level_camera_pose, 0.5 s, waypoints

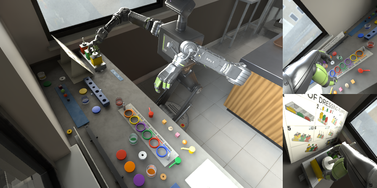R -386 819 1234, 1 100 3, -93 0 38, 59, tips 15 10 125, 23 83 125, 6 83 125, -10 40 65, -22 40 57. L 120 614 628, 1 100 0, 83 -1 55, 58, tips 15 -11 124, 24 -83 125, 7 -83 125, -10 -40 66, -22 -39 60. Base. Camera 962, 0 73 68, 100 -1 0
R403705558501600503407500538059t500500500i500500500m500500500r500500500l500500500 L530654407501600500583499555058t500500500i500500500m500500500r500500500l500500500 B500500500

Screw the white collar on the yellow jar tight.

R404705559500600502414501449059t499500500m501500500r500500501l501499502 Lt500499500m500501500
